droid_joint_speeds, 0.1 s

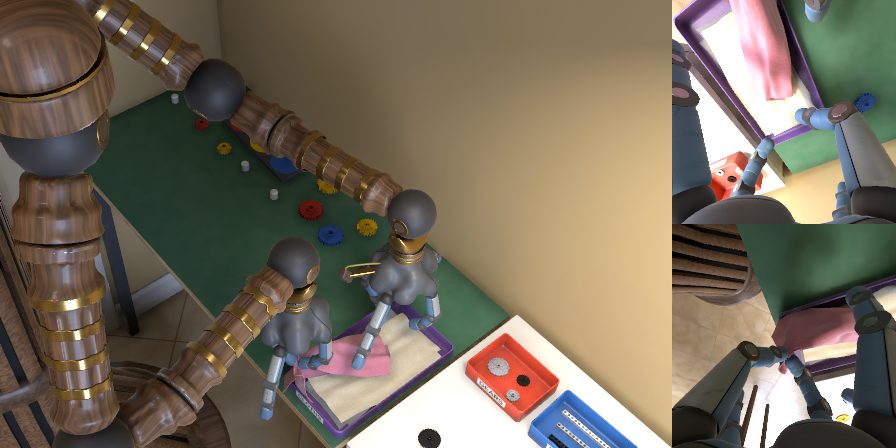R joints -64 -34 43 124 23 -97 77, 379 -272 897, 0 0 -100, 67 -74 0, 1, tips 0 -6 175, 116 0 177, 2 15 174, -115 0 177. L joints -21 44 -52 55 33 -86 4, 597 -252 900, 0 1 -100, -55 84 0, 50, tips 0 35 179, 146 0 158, 0 -35 179, -146 0 157. Torso joints 575. Base. Camera 47 -1104 2297, 29 59 -75, 91 -41 3

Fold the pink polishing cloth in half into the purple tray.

[0.04, -0.06, -0.10, -0.02, -0.02, 0.10, -0.01, 1.00, 0.000, 0.000, 0.000, 0.000, 0.000, 0.000, 0.000, 0.000, 0.000, 0.000, 0.000, 0.000, -0.09, -0.05, 0.00, -0.07, -0.03, 0.09, 0.06, 0.74, 0.000, 0.000, 0.000, 0.000, 0.000, 0.000, 0.000, 0.000, 0.000, 0.000, 0.000, 0.000, 0.000, 0.000, 0.000, 0.00]
